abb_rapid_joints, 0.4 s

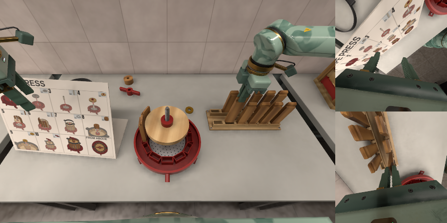R joints 109 47 -117 96 -107 86 -67, 490 -275 1038, 0 0 -100, -100 4 0, 7. L joints 102 73 -87 112 138 -122 23, 403 373 1139, 0 -1 -100, -85 -52 1, 61. Torso joints 403. Base. Head -1 52. Camera 120 -1 1433, 62 -1 -79, -1 -100 0
T_ROB_R: MoveAbsJ [108.7,46.7,-117.3,95.8,-106.6,86.3,-67.3], vmax, fine, tool0;
T_ROB_R: g_MoveTo 6.8;
T_ROB_L: MoveAbsJ [101.6,73.1,-86.7,111.7,138.5,-122.1,22.8], vmax, fine, tool0;
T_ROB_L: g_MoveTo 60.6;
Set_torso [402.9];
Set_base [0.0,0.0,0.0];
Set_head [-0.8,51.9];

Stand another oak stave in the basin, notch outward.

T_ROB_R: MoveAbsJ [109.2,37.9,-111.6,94.6,-106.8,92.5,-30.7], vmax, fine, tool0;
T_ROB_R: g_MoveTo 0.0;
T_ROB_L: MoveAbsJ [101.6,73.1,-86.7,111.8,138.5,-122.1,22.8], vmax, fine, tool0;
Set_base [0.0,-0.1,0.0];
